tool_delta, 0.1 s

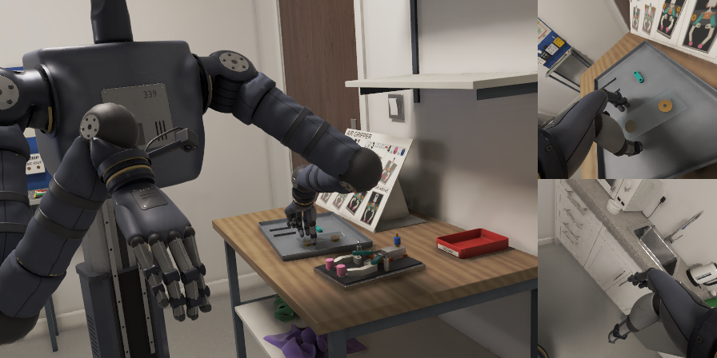R -138 261 634, 0 100 0, 60 0 -80, 96, tips 15 -12 123, 21 106 124, 4 106 125, -13 107 122, -28 104 102. L 71 492 1508, 6 100 2, 23 1 -97, 70, tips 15 -4 124, 24 -89 126, 6 -89 126, -10 -41 64, -22 -39 59. Base. Camera 524, -2 20 98, 100 9 0

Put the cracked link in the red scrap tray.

R500500500 L501500481500500500501t500500500i500500500m500499500r500500501l500500500 B500500500
